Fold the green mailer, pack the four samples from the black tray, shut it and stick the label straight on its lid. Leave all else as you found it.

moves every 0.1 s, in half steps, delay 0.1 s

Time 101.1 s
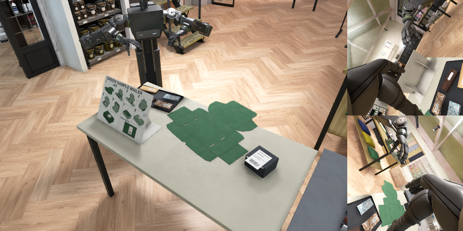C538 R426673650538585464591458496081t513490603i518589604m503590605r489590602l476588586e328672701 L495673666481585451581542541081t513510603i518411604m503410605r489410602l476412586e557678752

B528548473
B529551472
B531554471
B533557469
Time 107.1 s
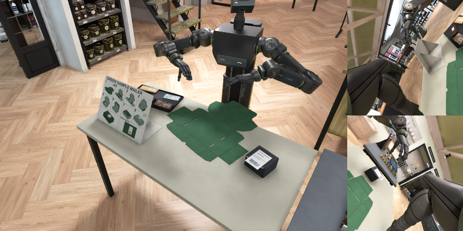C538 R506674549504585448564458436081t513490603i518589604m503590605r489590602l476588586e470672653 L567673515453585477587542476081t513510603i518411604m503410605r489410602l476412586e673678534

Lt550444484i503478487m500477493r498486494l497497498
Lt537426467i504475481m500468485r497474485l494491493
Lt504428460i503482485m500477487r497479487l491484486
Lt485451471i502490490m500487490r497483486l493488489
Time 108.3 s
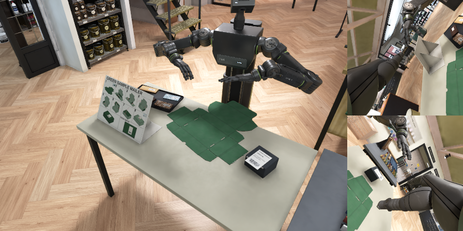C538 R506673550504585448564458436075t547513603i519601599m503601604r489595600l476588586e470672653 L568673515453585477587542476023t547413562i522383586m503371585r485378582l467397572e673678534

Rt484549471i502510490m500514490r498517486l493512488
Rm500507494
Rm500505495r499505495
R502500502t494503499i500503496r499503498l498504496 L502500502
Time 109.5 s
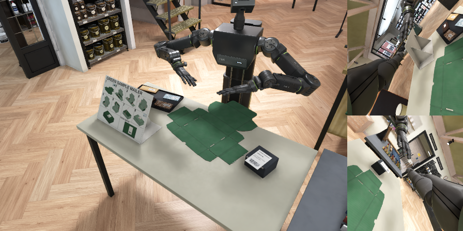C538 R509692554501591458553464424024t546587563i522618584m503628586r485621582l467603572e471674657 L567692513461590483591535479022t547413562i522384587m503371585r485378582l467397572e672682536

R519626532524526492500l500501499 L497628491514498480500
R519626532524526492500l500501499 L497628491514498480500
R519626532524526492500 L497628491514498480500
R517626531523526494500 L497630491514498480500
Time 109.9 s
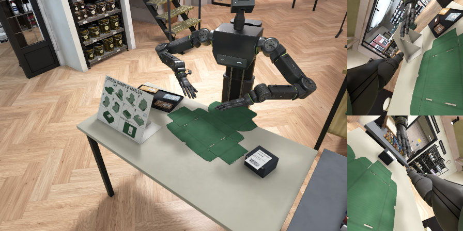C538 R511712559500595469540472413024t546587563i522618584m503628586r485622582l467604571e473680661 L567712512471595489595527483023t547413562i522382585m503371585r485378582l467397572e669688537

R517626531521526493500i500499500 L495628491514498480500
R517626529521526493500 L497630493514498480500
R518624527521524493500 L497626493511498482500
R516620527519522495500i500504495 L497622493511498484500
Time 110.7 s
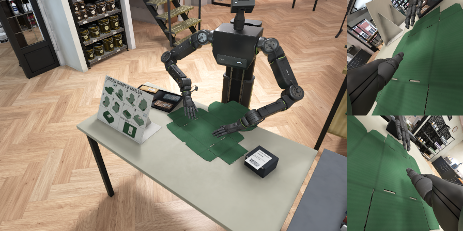C538 R516750566502599489517489402023t546587563i522618585m503628586r485622582l467604570e482697663 L566751510489599502598511486024t547413562i522382584m503371585r485378582l467397572e658700540

R504554503 L502552500
R502538502 L502536500
R502524502 L502524502
R500514502 L502514502
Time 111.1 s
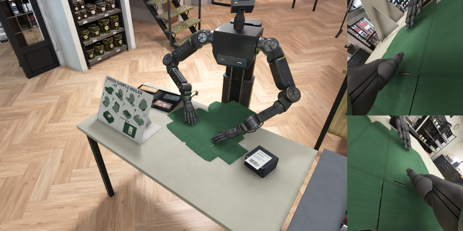C538 R516758567501599489516489402023t546587563i522618585m503628586r485622582l467604570e485701663 L566759509489599502598511486024t547413562i522382584m503371585r485378582l467397572e655704542

L502508502
hold
Li501498497
Lm501501501
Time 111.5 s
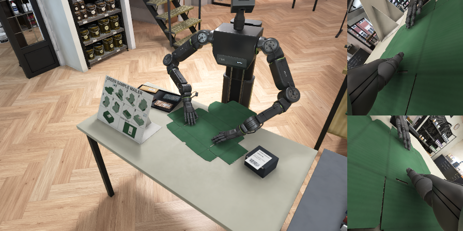C538 R516760567501599489516489402023t546587563i522618584m503628586r485622582l467604570e486701663 L566761510489599501598511486024t547413562i522381583m503370584r485378582l467397572e654704542

Li501498497m501501502
Li501498496
hold
Li501498496m500501501
R502498502 Li500498496
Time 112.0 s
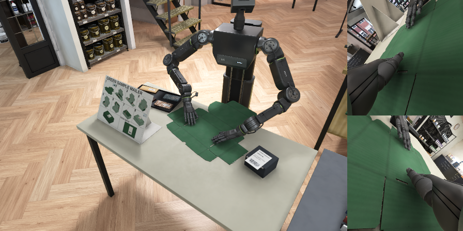C538 R516760567501599489516489402024t546587563i522618584m503628586r485622582l467604570e486701663 L566761509489599502598511486025t547413562i523380583m504370585r485378582l467397572e654704542

Li500498495m501502502
Ri500499500 Li500500499m501501501
Li500500499m501502502
Li500500501m501501500
Ri501504495 Lm501501501
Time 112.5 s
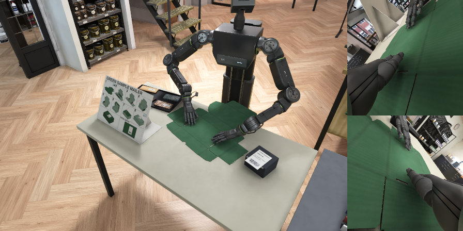C538 R516760567501599489516489402023t546587563i522617586m503628586r485622582l467604570e486701663 L566761510488599501598512486025t547413562i522380581m504371586r485378582l467397572e654704542

Ri501505494 Lm501500499
Lm501500499
R502500502 Lm501500499
R502502502i500502497 Li500500499m500500498
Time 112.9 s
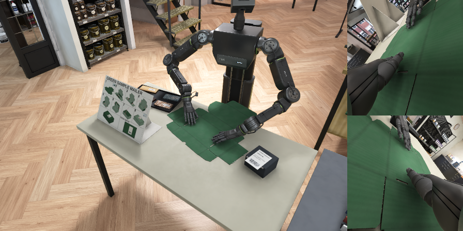C538 R516760567501599489516489402024t546587563i522619584m503628586r485622582l467604570e486701663 L566761510488599501598512486025t547413562i522379582m504371586r485378582l467397572e654704542

R501504504i500499500 L502502502m500500498
R499506504 L502504502i500500499m500499497
R499508504500498500500 L505504507498496498500m501498496
R495508503500492500500i500503495 L508504513498492498500m501498495
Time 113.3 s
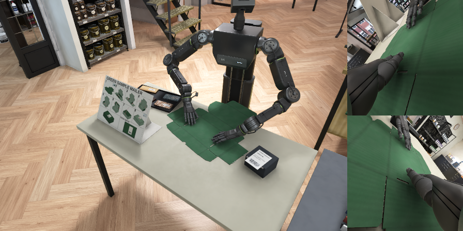C538 R516760567501599489516489402023t546587563i522617585m503629586r485622582l467604570e486701663 L566761510488599501598512486025t547413562i522380581m503370585r485378582l467397572e654704543

R494508501502488500500i500504495 L512504522500488498500m501498496e526494504
R490506498502482500500m501499501 L517502531500484498500i500500501m501498495e535494508
R488504496502480500500i501502496 L520500538500482498500m502498495
R489502494502478500500i501502497m501499502 L524500540500480498500m503498495
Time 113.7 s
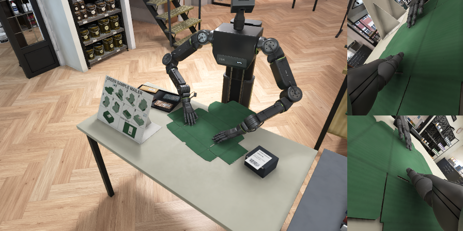C538 R515761567502599489523489403025t546587563i522620582m503630584r485622582l467604570e485700662 L568761513489599500599511493027t547413562i522379580m502368582r485378581l467397572e658704543

R487502494502478500500i501502496 L525500543500478500500i501500500m503498495
R487502494502478500500i501502496m502498502 L525500543500478500500i501501501m502498494
R487502492502476500500i500501496m502498502 L525500543500478500500m501499497r501501502
R489502492502476500500i500501496m502498503e479472468 L523500542500478500500m499502502
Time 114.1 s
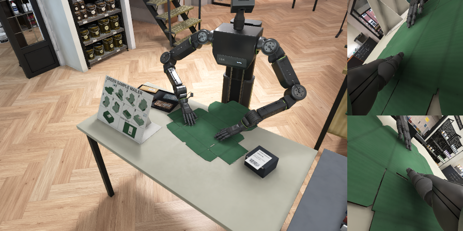C538 R513761566504599489534488407025t546587563i523621582m503630584r485622582l467604570e481696660 L572761519489599499599511506028t547413562i522378580m505366579r485377581l467397572e665704547

R487502492504476501500i500500498m502498503 L524500540500478500500m499505507
R487502492504476501500i500499501 L524500540500478500500r501501501
R489502492504478501500i500501501m503497503 L524500538500480500500m499501502r502502502
R491502492502482502500i500500502 L521500534500482500500i501502501m500501502
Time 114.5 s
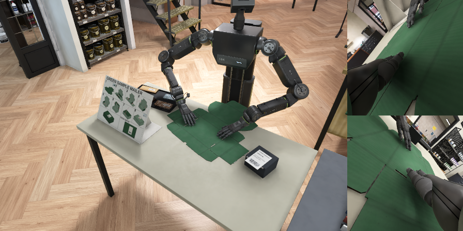C538 R510761565505599489545488412026t546587563i523621580m503630584r485622582l467604570e478692656 L575761525489599498598511518026t547413562i522379581m503369582r485378581l467397572e671705552

R495500495502486502500 L518500527500486500500r501501501
R496502497502490502500 L511500518i501501501m501503504r501502502
Ri500499501m502497503 Li500502502m501504505
R502502500504496501500 Li500501502m501504505
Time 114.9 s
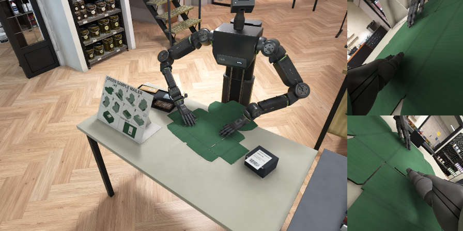C538 R509761564506599489551488415025t546587563i523621581m504629585r485622582l467604570e477690653 L577761529489599497596511525026t547413562i523380581m503369583r486378582l467397572e675706556

L504502503i500500501m501504505
R502502500m502497504 L504502503m502504505r500501501
Lm502505506
Rm501497504 Li500500499m502506506
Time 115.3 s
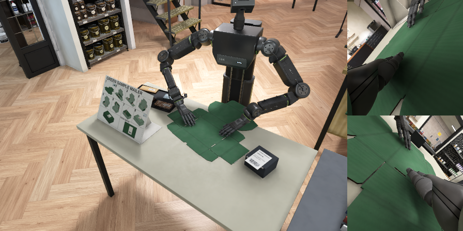C538 R509761564506599490552488415025t546587563i523620581m504630585r485622582l467604570e477690653 L578761529489599497596511526026t547413562i523379581m503369583r486379582l467397572e675706557

Rm501496504 Li500501500m502506506
Rm501497504 L502498502i500500499m502506506r500501501
Rm501496504 L502488502i500499500
L495476495502500498500m502506507
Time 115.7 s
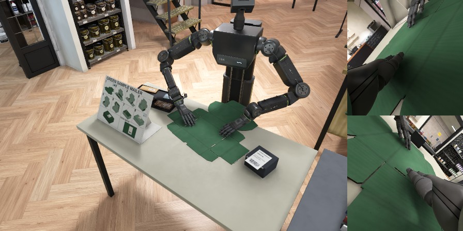C538 R509761564506599490552488415025t546587563i523620581m504630585r485622582l467604570e477690653 L578761529489599497596511526025t547413562i522380581m503370584r486379582l467397572e675706557

L479464482505500497500r500499499
L456462462509500493500i500501501m501504504
L431466440513500492500i500501500m499498497
L413474425516500490500m499496495
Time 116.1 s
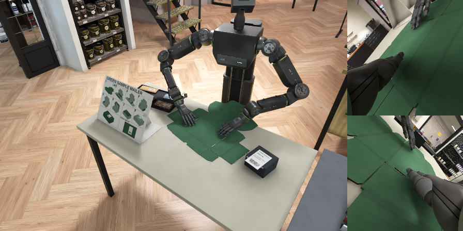C538 R509761564506599490552488415025t546587563i523620581m503629585r485622582l467604570e477690653 L574756526491600500596508526022t547413562i522379582m505376591r486379582l467397572e672706554

L403476415518502491500m499495495
Rm502496505 L397478414518502491500
L397478412518502491500
L397478412518500491500
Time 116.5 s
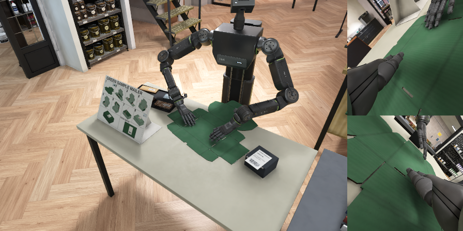C538 R509761564506599490552488415025t546587563i523620581m504629585r485622582l467604570e477690653 L559753513497599510597500526025t547413562i522380581m504371585r486378582l467397572e654707544

L397480412516500490500
Rm501496504 L400484416516500490500
L411494424512500492500
L429508441509500493500
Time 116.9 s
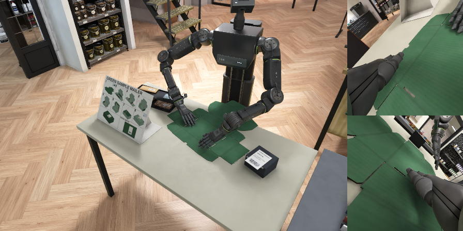C538 R509761564506599490552488415025t546587563i523620581m504629585r485622582l467604570e477690653 L543751500503598520597492525025t547413562i522380581m504371586r486378582l467397572e629701537

L452522461
Rm501496505 L475530480
L493528493
R504502501 L508520503
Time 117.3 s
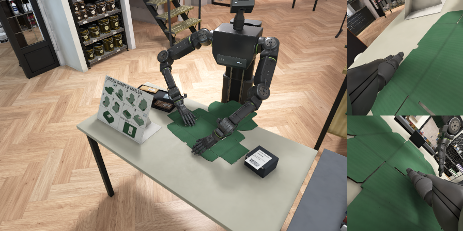C538 R509761564506599490552488415025t546587563i523620581m504630585r485622582l467604570e477690653 L535754494505597523596489524025t547413562i522380581m504371586r486378582l467397572e609693537

L520512512498496502500
Rm500496504 L531506519498494500500
R504502499 L541502523500486500500
R506502499 L545500524500482500500
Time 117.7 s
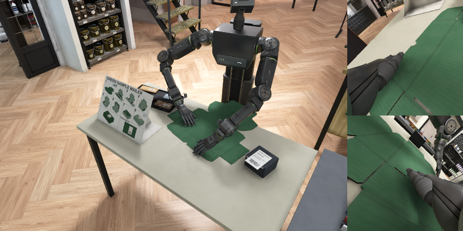C538 R509761564506599490552488415025t546587563i523620581m504629585r485622582l467604570e477690653 L537756495505597522596489527025t547413562i522380581m504371585r486378582l467397572e611695537

R506502499m501495505 L546500526500476500500
R507502497 L546500526500474500500
L548500528502474500500m500502502
R507502497 L546500528502474500500r499501502
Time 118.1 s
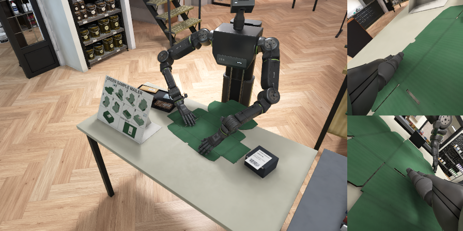C538 R509761564506599490552488415025t546587563i523620581m504629586r485622582l467604570e477690653 L544756499502597522592490538026t547413562i522380581m504369583r486377580l467397572e624701538

L546500530502474500500m499503503
R507504497m500496505 L542500529502474500500m499503503
R507504497m500496505 L540500529502474500500r499501501
L535502524500478500500m499503503
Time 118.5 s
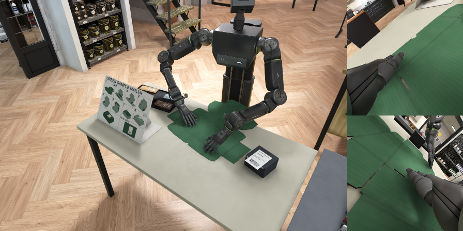C538 R510761563506599490552488415024t546587563i523620581m504628586r485622582l467604570e477691652 L550755503498597523586490551025t547413562i522380581m504371584r485377581l467397572e635705540

Rm500497504 L526502516500484500500m499502503r500501501
Rm500497503 Lr500502502
Lr500501500
R504504499 Lm498503504r499501501
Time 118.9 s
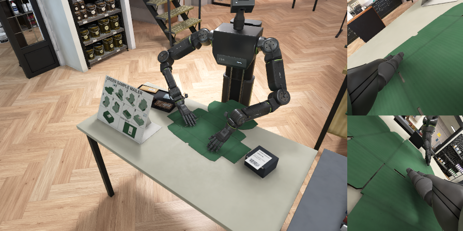C538 R510761563506599489552487416024t546587563i523620581m504628587r485622582l467604570e477691652 L553755506496598522581491558025t547413562i522380581m504370585r486378582l467397572e641707542

Rm500498502 L504502503r499500499
Lm498503503r499500499
Lm499504504r499500499
Rm500498501 Lm499504504r499500499
R504500499m500499500 L504496501m499503503r499500498
R504492499m501499500 L504488501r499500497
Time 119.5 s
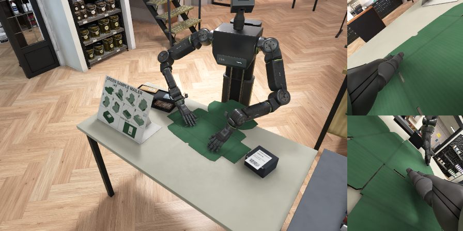C538 R510760563507599489552487416024t546587563i523620581m503627588r485622582l467604570e477691652 L554755506496598522581491558025t547413562i522380581m504371585r485379582l467397572e642707543

R504478501m501499500 L502474498m499503503r499499496
R507460505504498503500m501500498 L499458492498504500500r499498496
R512448514500494502500m501502496 L495448479493512503500m500499499r500500501
R518444527498490500500m500503496 L492450464485526508500m501498498r501500501
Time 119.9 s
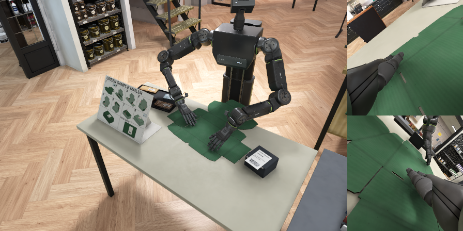C538 R511758563506599490552488416023t546587563i523620581m504625591r485622582l467604570e477690653 L554753505496597522581490558023t547413562i522380581m503374588r484378580l467397572e642707542

R526448541494486499500 L489458445476538512500r501502503
R532454550492484499500m499503496 L484466428469548515500
R537458557492482499500 L482472416465556516500m500499499r500500501
R541462560490480496500 L481476410461560518500
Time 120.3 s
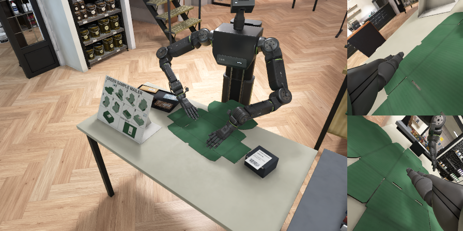C538 R513751567506599489557487419023t546587563i523620581m504625590r485622582l467604570e475685658 L552746500495599515588498547024t547413562i522380581m503372586r485378581l467397572e641703538

R540464562490480496500 L483478410461560518500
R541466560490480496500 L482480412461558518500
R536468553492482497500 L485482422465550516500
R530476541494486497500 L488486439471540513500r500500499
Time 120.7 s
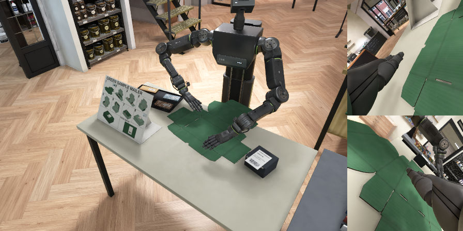C538 R520744577509598483565482427023t546587563i523620581m503626590r485622582l467604570e474680665 L548742483486599496598514511025t547413562i522380581m503371585r485378582l467397572e633698534

R522482528496490499500 L493490458480528511500
R511490516498494500500 Lr500500499
L499496492493508503500
hold
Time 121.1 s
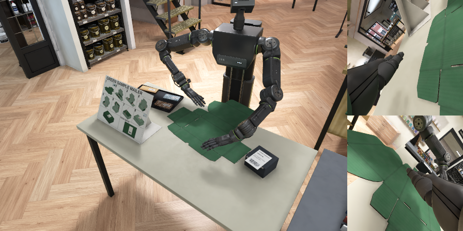C538 R524741582511598481570479432023t546587563i523620581m503626589r485622582l467604570e474677668 L546741475478597488597521491025t547413562i522380581m503371585r485378581l467397572e625693532

Lr500500501
hold
hold
Lt502501501i500501502m500501501
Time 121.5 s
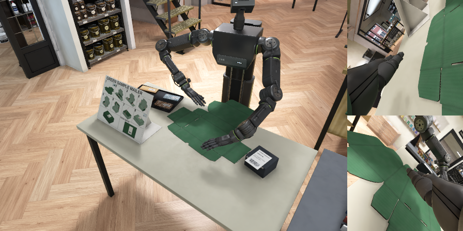C538 R524741583511598482570479432023t546587563i523620581m503626589r485622582l467604570e474677669 L546741474478597487597521489025t547413562i522380581m503371585r485378582l467397572e624693532

Lt515514509i497507508m500516513r500505505l500500501
Lt519538524i494516515m499556519r502533518l501512510
Lt503562537i492524518m501584494r504573508l508549514
Lt468577536i493524515m502574465r506581473l514568491
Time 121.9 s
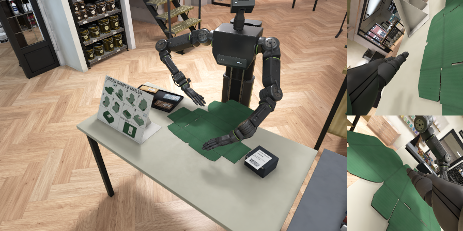C538 R524741582511598482570479432023t546587563i523620581m503626589r485622582l467604570e474677669 L546741474478597486597521489024t559424570i520386588m503390599r485386590l467399574e624693532

Lt450566521i496517509m500540459r505555456l513555468
Lt461541506m500510478l511525467
Lt477520498m501501493
Lt491508498m501500497r500500496l502500495
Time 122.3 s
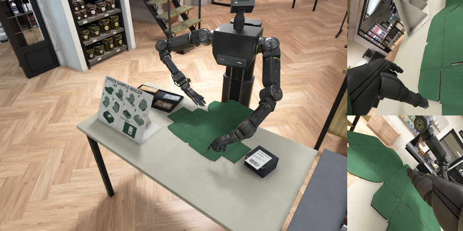C538 R524741582511598482570479432023t546587563i523620581m503626589r485622582l467604570e474677669 L546741474478597486597521489049t528498606i513409603m504463567r491466563l480467561e624693532

Rt501500500r500502498 Ll501500496
Rt512490506i497495506m500494505r500500499 Ll500499497
Rt520468520i494484514m499454517r501474517l501488510 Ll500500499
Rt508442534i492476518m501420498r504432514l507456517 Lt499500500
